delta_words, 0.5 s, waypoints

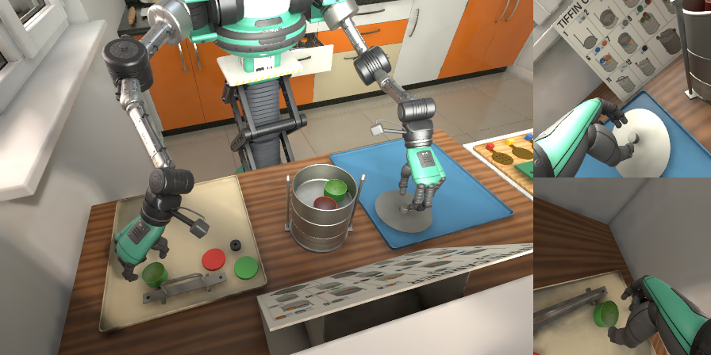R -286 560 302, -17 98 10, -67 -4 -75, 36, tips 15 12 124, 15 81 125, 6 43 74, -10 40 66, -22 39 60. L 339 564 475, 0 100 -1, -18 1 98, 35, tips 15 -22 124, 23 -72 125, 7 -72 126, -10 -40 66, -21 -39 59. Base. Camera 624, -3 70 71, 100 5 0

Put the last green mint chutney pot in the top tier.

R right 1 down 35 tipaway 0 open 4t500497500i500503500m500500500r500500500l500500500 L right 0 open 1t500500500i500500500m500500500r500500500l500500500 B500500500
